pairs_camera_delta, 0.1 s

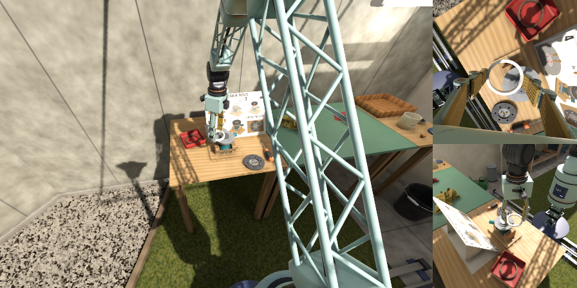R 1 -62 965, -1 75 66, 39 -60 69, 91. Base. Camera 778, 0 -74 -67

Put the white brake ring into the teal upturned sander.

position x=+37 y=-13 z=+27 rotation rx=+0.5 ry=+1.4 rz=-0.1 grip=-9 | base forward=+0 left=+0 turn_left=+0.0
